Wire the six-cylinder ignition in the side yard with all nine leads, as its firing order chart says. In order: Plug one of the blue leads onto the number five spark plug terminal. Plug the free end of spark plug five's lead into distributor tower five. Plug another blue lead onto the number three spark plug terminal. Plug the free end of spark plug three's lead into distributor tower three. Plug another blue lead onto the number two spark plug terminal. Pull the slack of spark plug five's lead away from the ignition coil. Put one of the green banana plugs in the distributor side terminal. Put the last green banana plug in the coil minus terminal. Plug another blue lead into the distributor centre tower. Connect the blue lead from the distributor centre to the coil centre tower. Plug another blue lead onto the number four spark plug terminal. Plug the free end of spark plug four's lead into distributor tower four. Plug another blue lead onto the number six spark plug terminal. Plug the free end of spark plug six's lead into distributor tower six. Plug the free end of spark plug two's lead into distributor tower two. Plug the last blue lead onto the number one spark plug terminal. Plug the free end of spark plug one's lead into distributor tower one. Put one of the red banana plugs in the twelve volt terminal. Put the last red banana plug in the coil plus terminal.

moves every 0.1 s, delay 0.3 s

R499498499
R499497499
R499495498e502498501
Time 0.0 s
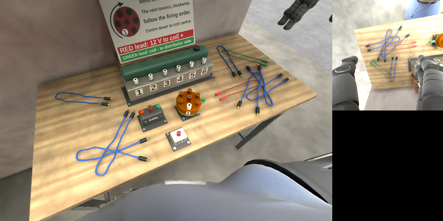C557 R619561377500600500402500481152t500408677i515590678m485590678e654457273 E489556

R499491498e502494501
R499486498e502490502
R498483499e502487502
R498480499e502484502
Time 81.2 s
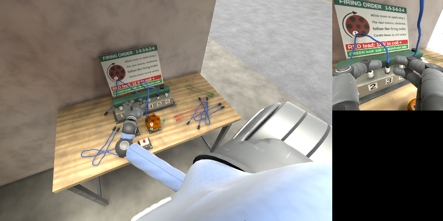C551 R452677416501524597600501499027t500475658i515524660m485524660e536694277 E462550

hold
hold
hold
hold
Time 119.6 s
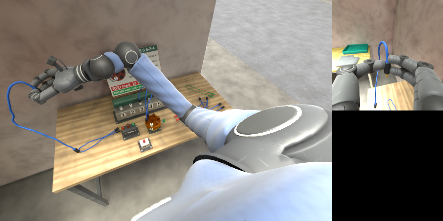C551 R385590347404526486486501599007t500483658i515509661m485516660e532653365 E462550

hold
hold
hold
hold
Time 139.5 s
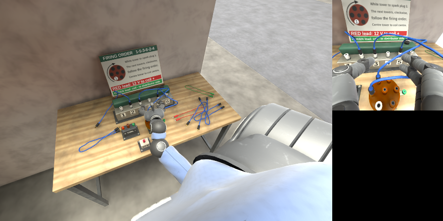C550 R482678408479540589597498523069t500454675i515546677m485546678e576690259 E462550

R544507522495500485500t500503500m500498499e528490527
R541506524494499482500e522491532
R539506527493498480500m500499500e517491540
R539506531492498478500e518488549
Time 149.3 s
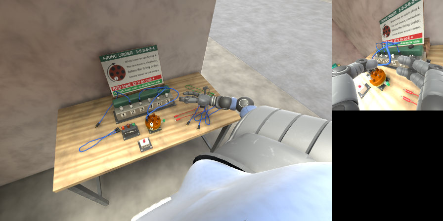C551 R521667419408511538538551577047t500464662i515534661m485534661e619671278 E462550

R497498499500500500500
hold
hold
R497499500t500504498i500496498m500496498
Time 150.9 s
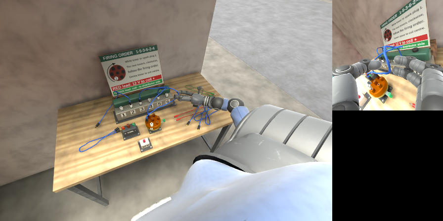C551 R516668421408509538537553576025t500475658i515522660m485522660e614673280 E462550

Rt500504500i500495500m500495500
Rt500504500i500495500m500495500
Rt500504500i500495500m500495500
Rt500504500i500495500m500495500
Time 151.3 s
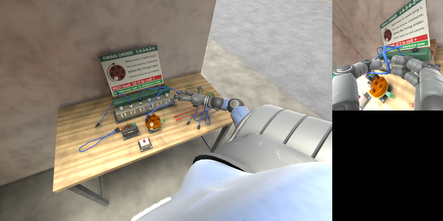C551 R516668421408509538537553576017t500478659i515517660m485517660e614673280 E462550

Rt500504500i500495500m500495500
Rt500505500i500495500m500495500
Rt500505500i500495500m500495500
Rt500505500i500495500m500494500
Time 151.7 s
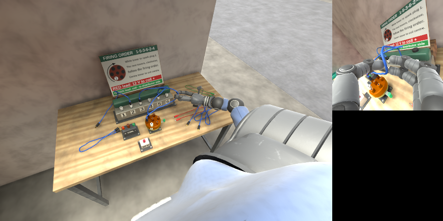C551 R516668421408509538537553576005t500483659i515511660m485511660e614673280 E462550

Rt500505500i500495500
Rt500502498i500499499m500498498
Rt500504497i500497498m500496497
Rt500506496i500495497m500494496
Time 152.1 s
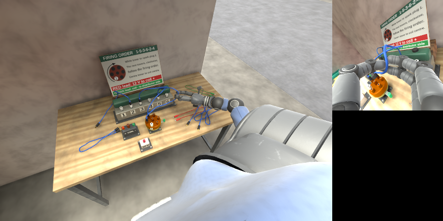C551 R516668421408509538537553576000t500486660i515507661m485508661e614673280 E462550

Rt500507496
hold
Rt500506497
R499497498
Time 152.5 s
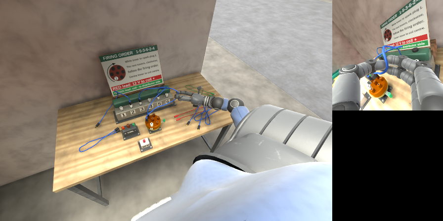C551 R516668421408509538537553576000t500487659i515505660m485508660e614673280 E462550

R496491497500501502500
R493484495499502503500
R489476493499503504500
R485471492498504506500
R481471492497504506500
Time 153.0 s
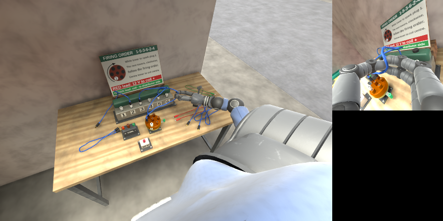C551 R515666421408508539537554576000t500487659i515505660m485508660e612674279 E462550

R479472493496504506500
R475475495495505506500
R472480496494505505500
R470483498494504505500
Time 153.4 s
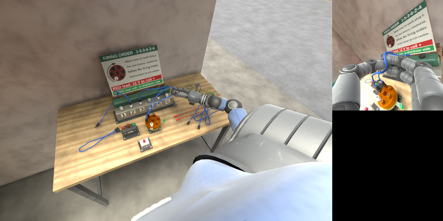C551 R507652418411502545537561570000t500487659i515507661m485508660e604679275 E462550

R469486499494503504500i500494496
R467489500495503503500
R466491502496503503500
R466494504497502502500
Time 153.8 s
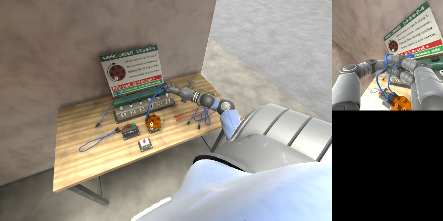C551 R494646418413501550536570562000t500488658i515508662m485508660e593684276 E462550

R466497505498501501500
R466501505498501501500
R466504506498501500500
R467507506498501498500
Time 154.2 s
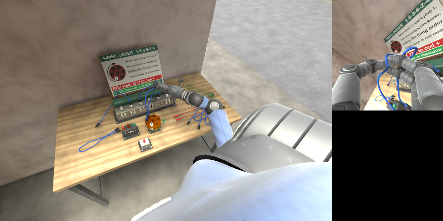C551 R481644421415501553536574557000t500488658i515507662m485508660e581688280 E462550

R468510507497501498500
R469512507497500498500
R471513507498500497500
R477511505499500497500m500494498
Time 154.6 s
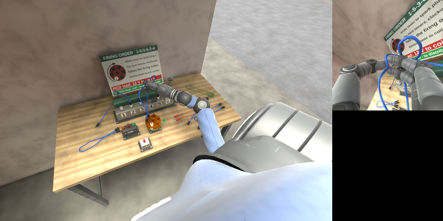C551 R466647424416504554537576553000t500488658i515507661m485508660e570690284 E462550

R483508503499500498500
R491503501
hold
hold
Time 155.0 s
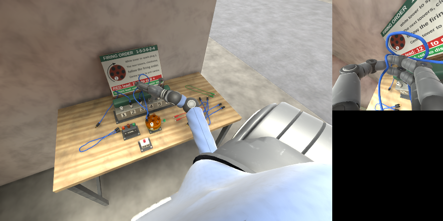C551 R455653428416508554540576551000t500488658i515507661m485507660e564691288 E462550

R500498498500500499500t500505498i500495497m500495498
R500498498t500494506i500508506m500508507
R501498497t500469516i500530513m500532515
R501499497t500450517i500553516m500547516
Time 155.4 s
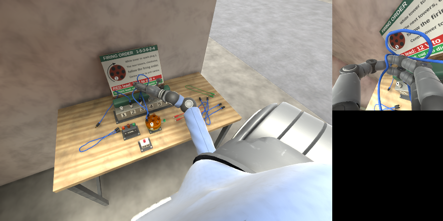C551 R454653428416509554541576551000t500488658i515507661m485507660e564691289 E462550

R502499497500500499500t500454512i500547511m500555511
R502499497i500534504m500547502
R502498497t500489500i500516500m500536498
R503499497500500499500m500523496
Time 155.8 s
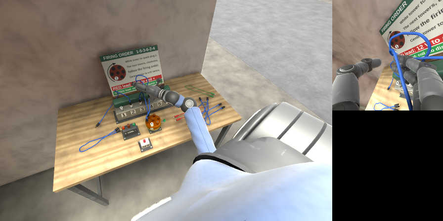C551 R455653428416510554541576550065t500453675i515541677m485539676e565691289 E462550

R503499497t500498499
R502499496500500499500m500503499
R502499496m500497501
R503499496501500499500m500492502
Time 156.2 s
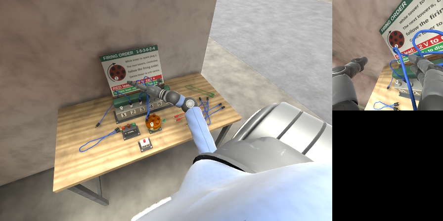C551 R456653427416511554542575550117t500435677i515565678m485583675e566691289 E462550

R503499497m500490502
R502499497500500499500m500488502
R502498496m500489501
R502498496500500499500m500492501
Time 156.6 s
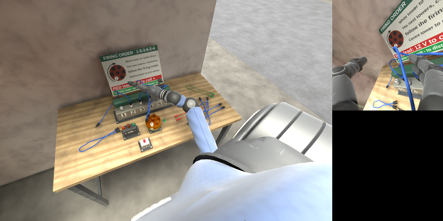C551 R457654426417512554544574551116t500433677i515565678m485579676e567691288 E462550

Ri500502500
R501499497500500499500
R501499497
R502498497
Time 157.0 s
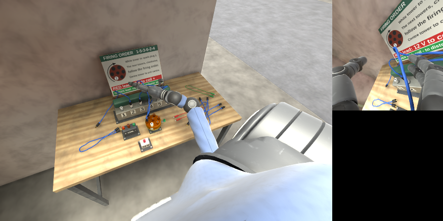C551 R458654425417513554545574551110t500433677i515565678m485566678e568690288 E462550

R508498494500500499500
R514497490501499498500
R521497486502499498500
R527497482502500498500
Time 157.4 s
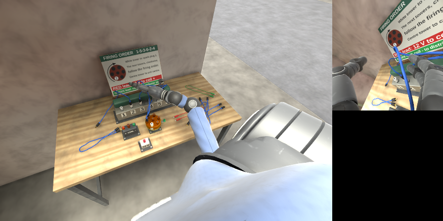C551 R459654424417514554545574550110t500433677i515565678m485566678e570690287 E462550

R530497481502500498500
R531497481502499497500
R531497481503499497500
R531497482503499498500
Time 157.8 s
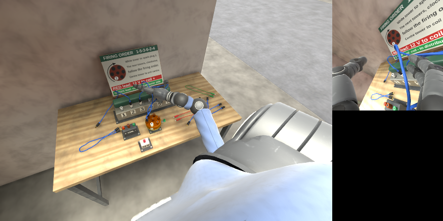C551 R469653418417516554547571552110t500433677i515565678m485566678e580688280 E462550

R531498482503499497500
R531498482504499497500i500499500
R531497482504499498500
R531497483504499497500
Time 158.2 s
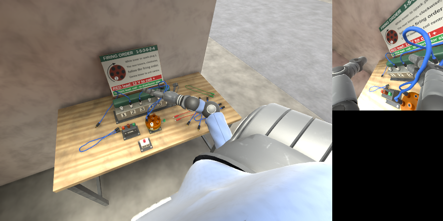C551 R485653409417518553550566556110t500433677i515566678m485565678e593684272 E462550

R531498483504499497500
R530498484504499498500e518490478
R524498487504499498500e514492482
R517498490503499498500
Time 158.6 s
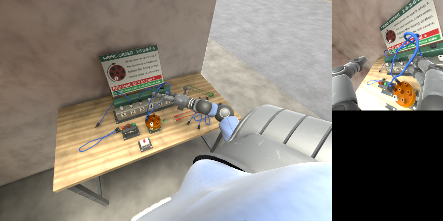C551 R497652403417518553552561560110t500433677i515566678m485566678e604680262 E462550

R508499495
hold
hold
hold
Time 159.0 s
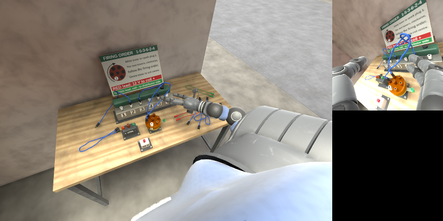C550 R506652398417518553553556564110t500433677i515566678m485566678e609677256 E462550

R507500506504503496500t500504500i500496500m500496500
R517502513509505490500t500512500i500488500m500488500
R525505520513507485500i500488500m500488500
R530507526515509482500t500509500i500488500m500488500
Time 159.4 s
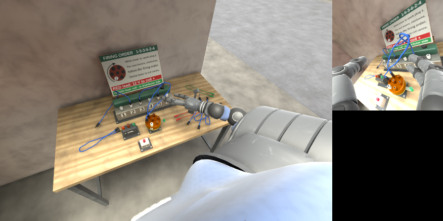C551 R507652399417518554554555564110t500433677i515566678m485565678e609677255 E462550

R532508529516510480500t500505500i500489499m500489499
R533507531516511479500t500503500i500495500m500495500
R533507532514511479500t500505500i500495499m500495499
R533508532513511479500i500497499m500497499
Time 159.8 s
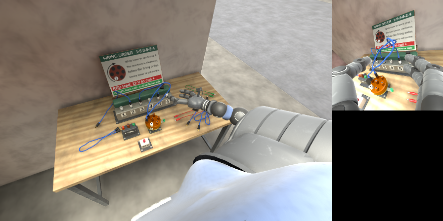C550 R519655410429524567571527565086t500445677i515553678m485553678e609676255 E462550

R533509532511512480500t500504500
R533509533509513480500t500501500
R532508534508513480500t500504500i500496500m500497500
R531509535506513481500t500503498i500499500m500499500
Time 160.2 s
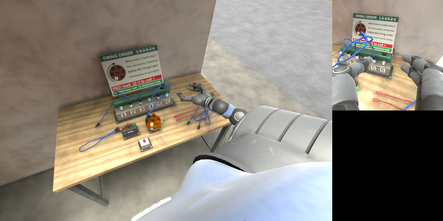C551 R535659425449527582583489555075t500449677i515546677m485546677e603679256 E462550

R530508536502514482500t500503500i500498500m500498500
R529508538499516484500t500501499i500502500m500501500
R526508539494518487500
R524509538490518490500
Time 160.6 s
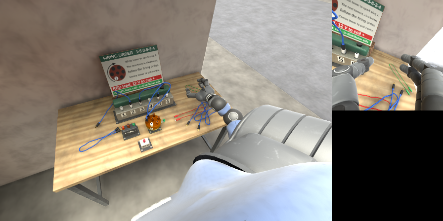C551 R550663441474530592584460537069t500453676i515544677m485544677e594684262 E462550

R522513535486515490500
R522519532482511489500e506491558
R523523528480506490500e509488558
R524526525478502490500e497490555
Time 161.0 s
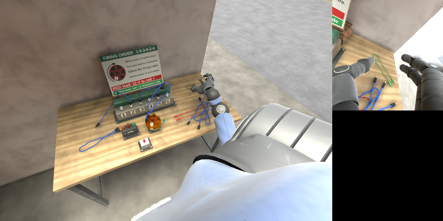C551 R563668458502542591582448522069t500453676i515546677m485545677e583687281 E462550

R523527522476498491500e476494555
R521527520475495492500e462494555
R519528518476492494500e457492556
R518529517476490496500e461487558
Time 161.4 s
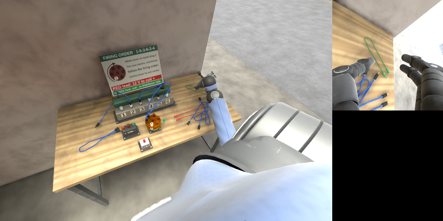C551 R575683471516569570574444538070t500453676i515546677m485545677e581683304 E462550

R519530515476489497500e468481559
R518529514476488498500
R517528513477487500500
R516526512479487501500
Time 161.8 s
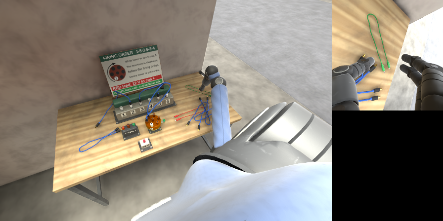C551 R584698479514589543562458566070t500453676i515546677m485545677e565678327 E462550

R513521509483489502500
R510514505488491502500
R504506501494495501500
R501499499
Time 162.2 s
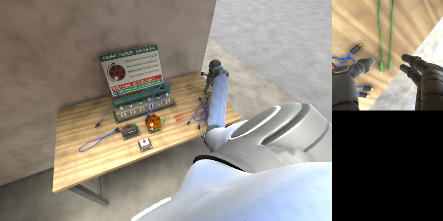C551 R591711483506599515548484586070t500453676i515546677m485545677e562666349 E462550

hold
hold
R503499504
R507499509500501500500
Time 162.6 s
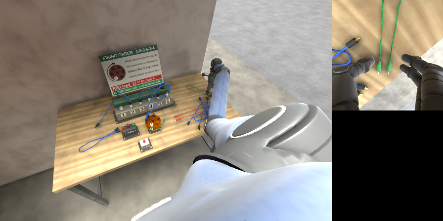C551 R592713484505599510544489589070t500453676i515546677m485545677e563663352 E462550

R511498514
R513499516
R511504513501501500500
R507509508
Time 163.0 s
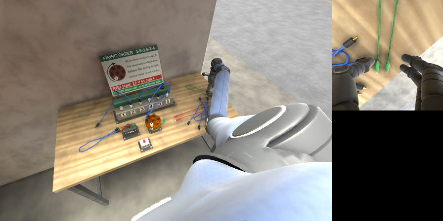C551 R595713488505599509545489589070t500453676i515546677m485545677e567659356 E462550

R504510502
R501509499
R499507498
R500504499
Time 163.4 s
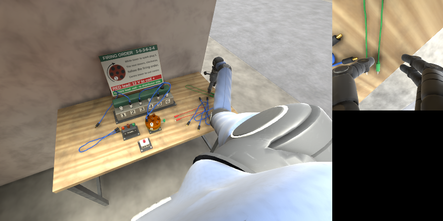C551 R599717493505599509545489588070t500453676i515546677m485545677e571655359 E462550

R503502503
R507502508
R511502512
R513502513
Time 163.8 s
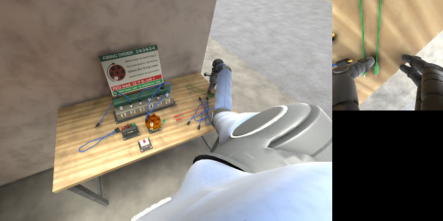C551 R599719493505599509546489588071t500452675i515546677m485545677e572653361 E462550

R513502511t500504500
R511500508
R506493504502500499500t500506500
R502487500
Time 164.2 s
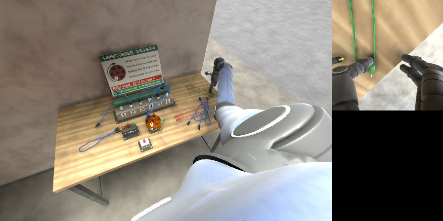C551 R605720499504600508546491588074t500449675i515546677m485545677e576645368 E462550

R499487498t500501500
Rt500499500
Rt500498500
hold
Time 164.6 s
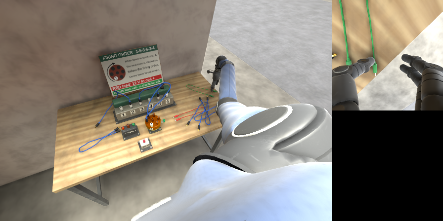C551 R606717500505599509546490588068t500455675i515546677m485545677e576645367 E462550

R500498499
hold
hold
R499496498
